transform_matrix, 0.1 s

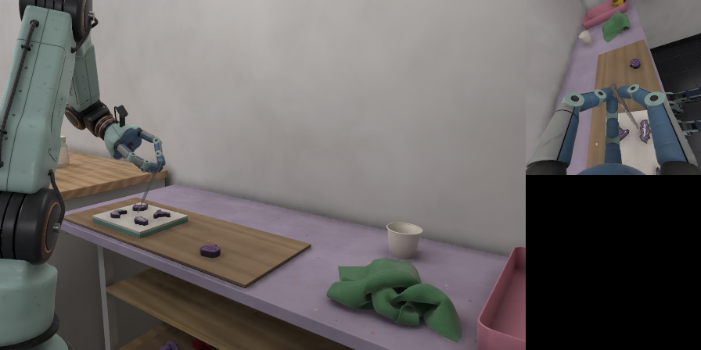R 311 134 169, 27 -84 -47, -67 19 -72, 6, tips 0 -10 145, 13 8 146, -7 2 145. Camera -215 -677 357, 72 65 -22, 67 -74 1
matrix: -0.692 -0.672 0.265 0.311 -0.505 0.187 -0.843 0.134 0.516 -0.717 -0.468 0.169; gripper: 0.006; thumb: 0.000 -0.010 0.145; index: 0.013 0.008 0.146; middle: -0.007 0.002 0.145

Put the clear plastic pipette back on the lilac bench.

matrix: -0.692 -0.672 0.265 0.313 -0.505 0.187 -0.843 0.134 0.516 -0.717 -0.468 0.168; gripper: 0.000; thumb: 0.000 -0.006 0.144; index: 0.003 0.003 0.141; middle: -0.001 0.001 0.142
